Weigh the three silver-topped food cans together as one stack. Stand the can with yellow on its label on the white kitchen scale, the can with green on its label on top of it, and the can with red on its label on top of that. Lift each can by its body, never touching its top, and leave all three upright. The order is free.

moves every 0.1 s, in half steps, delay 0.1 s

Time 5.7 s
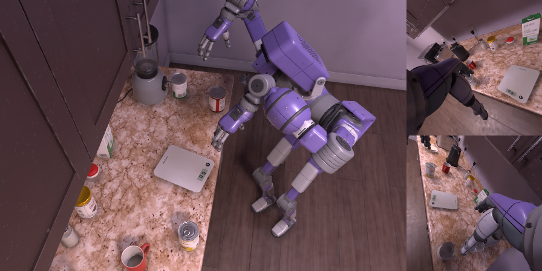C554 R514747531501600500419501442096t515488623i521606624m504606625r487607622e548745602 L523756435500600500581500558096t515512623i521394624m504394625r487393622e597729400

hold
L495504488504500502500
L487510467508498507500
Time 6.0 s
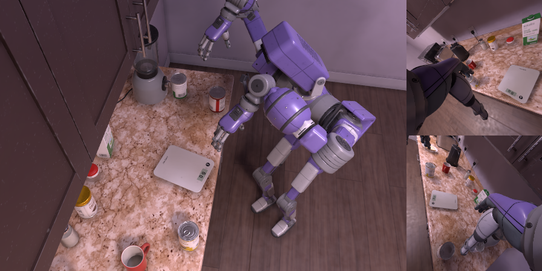C554 R514747531501600500419501442096t515488623i521606624m504606625r487607622e548745602 L523756435500600501581500558096t515512623i521394624m504394625r487393622e597729399

L475518440513496513500
L464526417519496518500
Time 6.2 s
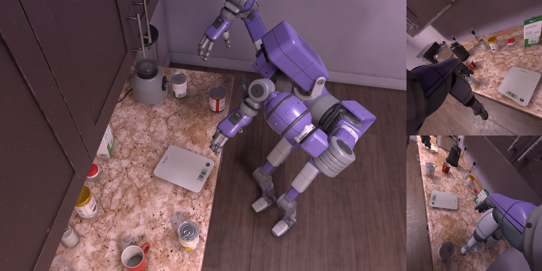C554 R514747531501600500419501442096t515488623i521606624m504606625r487607622e548746602 L520758430495600505581501559096t515512623i521394624m504394625r487393622e599733396

L460534401523496520500
L460536397523494520500e536562455
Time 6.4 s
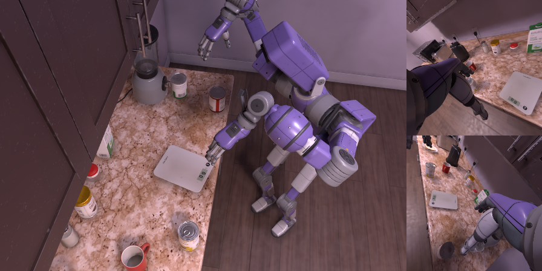C554 R514747531501600500419501442096t515488623i521606624m504606625r487607622e548746603 L516761420488598513580501560096t515512623i521394624m504394625r487393622e602740390

L460540397524494522500e535560461
L462546399526494524500e539564463
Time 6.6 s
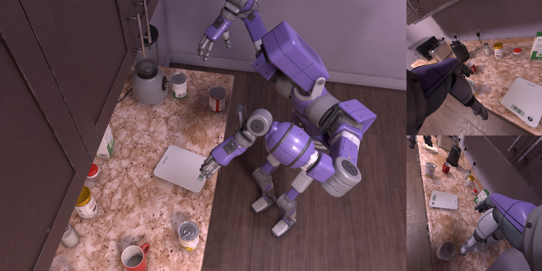C554 R514747531501600500419501442096t515488623i521606624m504606625r487607622e548746602 L511765409481596521578502562096t515512623i521394624m504394625r487393622e605746386

L468556399526492526500
L472564399526492526500
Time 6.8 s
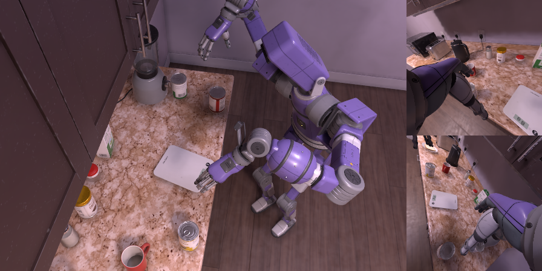C554 R514747531501600500419501442096t515488623i521606624m504606625r487607622e548746603 L507772397470590531576503565096t515512623i521394624m504394625r487393622e609753383

L478572404528492526500
L483578410530494526500
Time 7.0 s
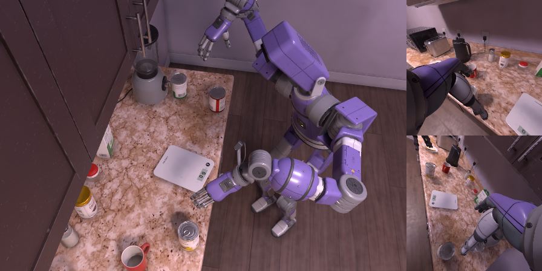C554 R514747531501600500419501442096t515488623i521606624m504606625r487607622e548746603 L504778389463585538575503567096t515512623i521394624m504394625r487393622e613761380

L488584419530494526500
L492590423528492528500
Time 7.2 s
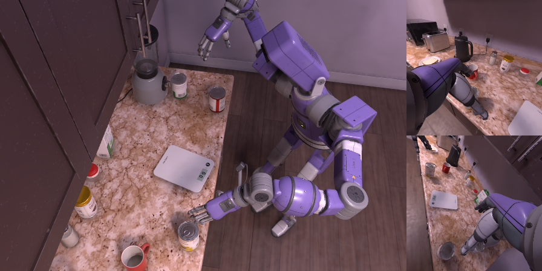C554 R514747531501600500419500442096t515488623i521606624m504606625r487607622e548746603 L503786381455577546573502568096t515512623i521394624m504394625r487393622e616769379

L498598428530492528500e528570496
L503600434530492526500
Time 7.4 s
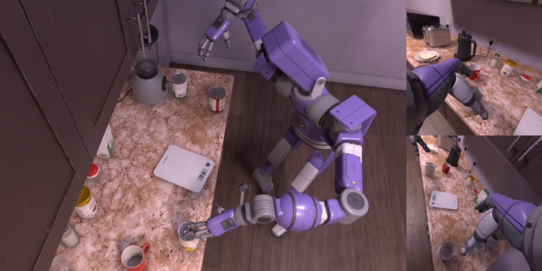C554 R514747531501600500419501442096t515488623i521606624m504606625r487607622e548746603 L502796373446566552571502570096t515512623i521394624m504394625r487393622e619776378

L509602441528492526500
L512606447526492524500
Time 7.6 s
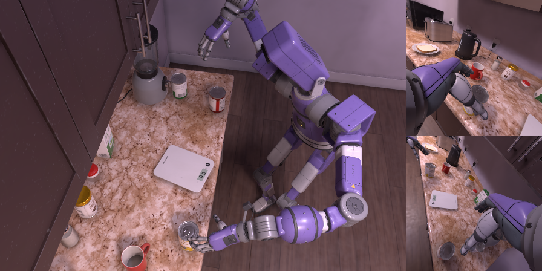C554 R514747531501600500419501442096t515488623i521606624m504606625r487607622e548746603 L503808366438553558568501573096t515512623i521394624m504394625r487393622e621785379

L511592457522494522500
L509572469519496518500
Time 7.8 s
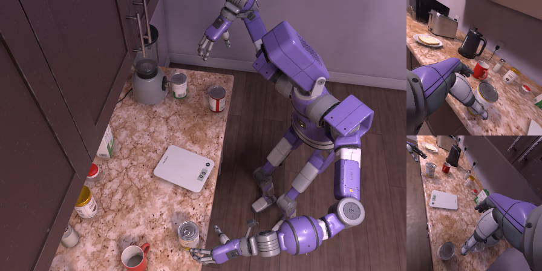C554 R514747531501600500419501442096t515488623i521606624m504606625r487607622e548746603 L504815362434545560567500574096t515512623i521394624m504394625r487393622e621794381

L506544480511496511500
L503520492
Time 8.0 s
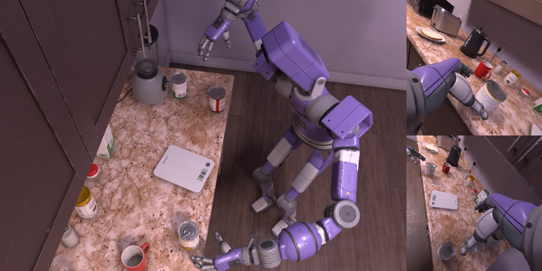C554 R514747531501600500419501442096t515488623i521606624m504606625r487607622e548746603 L505821360431539561566500575096t515512623i521394624m504394625r487393622e620800383

L500502500
hold
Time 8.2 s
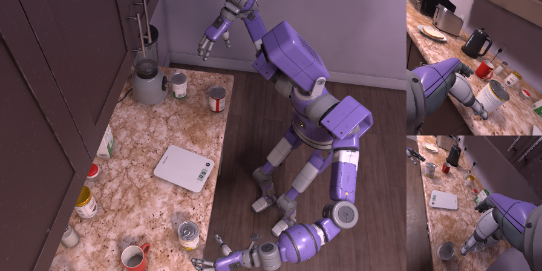C554 R514747531501600500419501442096t515488623i521606624m504606625r487607622e548745603 L505821360431539561566500575096t515512623i521394624m504394625r487393622e620800383

Lm500501500r500501500
L491506509t500496501i500505501m500505500r500505500
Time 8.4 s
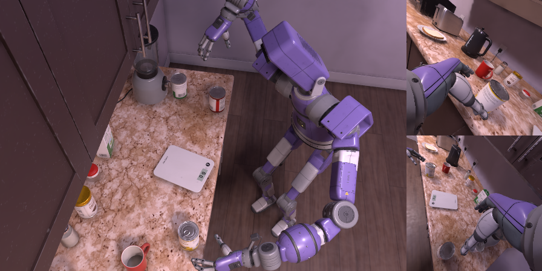C554 R514747531501600500419501442096t515488623i521606624m504606625r487607622e548745603 L505821360431539561566500575096t515512623i521394624m504394625r487393622e620800383

L474514524
L455526541t500495501i500505501m500505500r500505500
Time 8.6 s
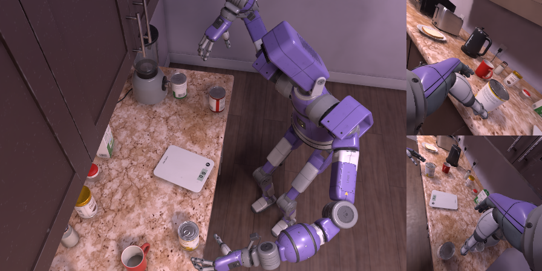C554 R514747531501600500419501442096t515488623i521606624m504606625r487607622e548745603 L502822362431539561566500575096t515509624i521399625m504398625r488397622e619801384

L437534555t500493500i500506500m500505500r500505500
L439534555t500494500m500505500r500505500e453510514
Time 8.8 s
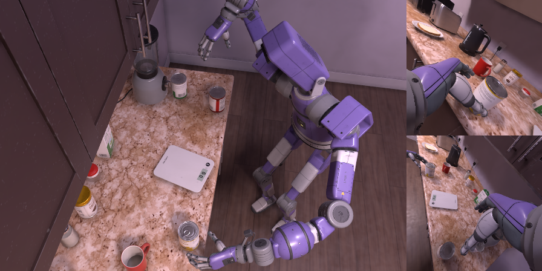C554 R514747531501600500419501442096t515488623i521606624m504606625r487607622e548745603 L496826368431539561566500575089t515505624i521402626m504400625r488400622e614803386

L450526544t500495500i500504500m500505500r500505500
L470514526t500494500i500505500m500505500r500505500
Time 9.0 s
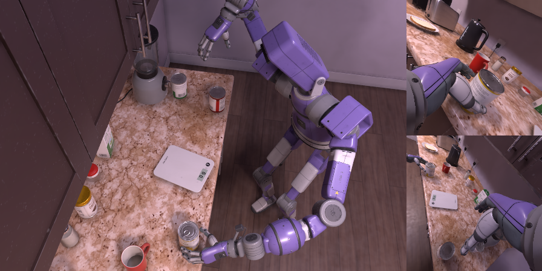C554 R514747531501600500419501442096t515488623i521606624m504606625r487607622e548746602 L491829372431539561566500575082t515502624i521405625m504404625r488403622e610803387

L487506511t500494500i500505500m500505500r500505500
L498502502500500500500t500494500i500504500m500505500r500505500
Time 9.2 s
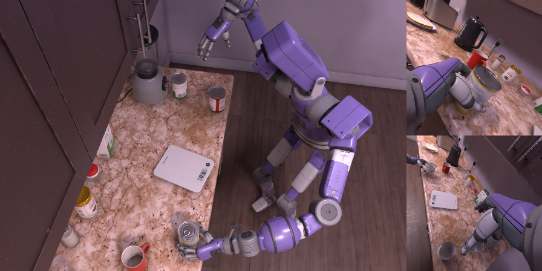C554 R514747531501600500419501442096t515488623i521606624m504606625r487607622e548745602 L489829374431539561566500575074t515498624i521409625m504408625r488407622e608804388

Lt499500500i500505500m500505500r500505500
Lt500501500i500505500m500505500r500505500
